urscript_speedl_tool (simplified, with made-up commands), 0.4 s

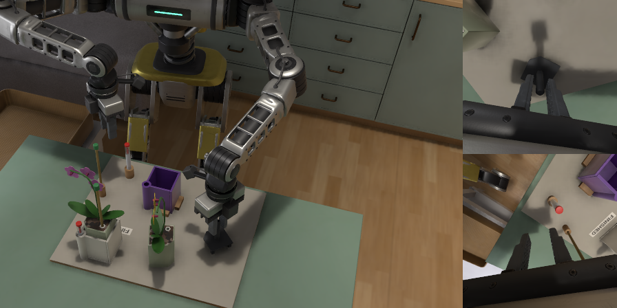R -245 961 1047, 0 100 0, 55 0 -84, 32. L 37 1045 820, 0 100 0, 73 0 68, 22. Base. Camera 1120, 5 70 71, 100 -7 0

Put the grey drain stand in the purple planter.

right: speedl(in_tool([0.000, 0.000, 0.000, 0.00, 0.00, 0.00]), a=5)
right: rq_move(181)
left: speedl(in_tool([0.000, 0.000, 0.000, 0.00, 0.00, 0.00]), a=5)
left: rq_move(255)
set_base([0.000, 0.000, 0.000])
